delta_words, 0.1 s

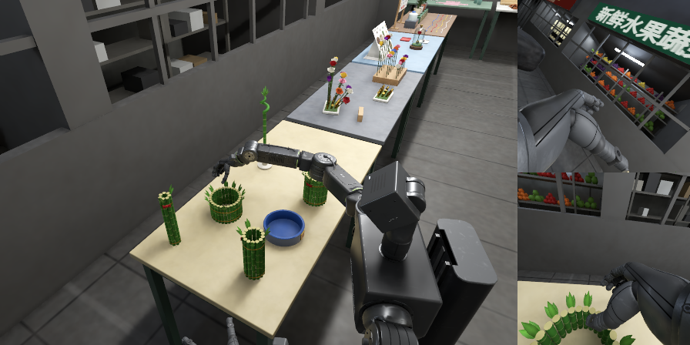R -184 867 1148, -42 84 -34, -63 0 78, 52, tips 13 7 105, 18 71 106, 3 72 105, -10 72 102, -23 74 91. L -114 683 366, -52 7 85, 85 10 51, 81, tips 13 10 103, 18 -89 104, 3 -89 105, -11 -90 102, -24 -88 86. Base. Camera 1022, -1 59 81, 100 1 0

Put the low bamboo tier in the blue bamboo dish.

R down 1 away 1 tipaway 0 close 1t500501500i500499500m500498500r500498500l500498500 L right 0 tipaway 0 B500500500
